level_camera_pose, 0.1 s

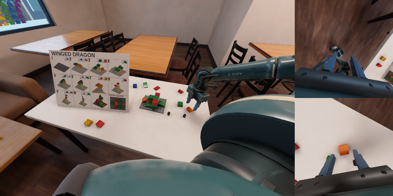R 267 454 415, -1 100 0, 35 0 -94, 53. L -431 258 -10, 0 100 0, 10 0 100, 40. Base. Head -30 44. Camera 505, 0 69 72, 100 0 0
R567614354499600500535500406053 L392565247500600500510500600040 B500500500 E500500

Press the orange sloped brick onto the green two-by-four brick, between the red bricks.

hold
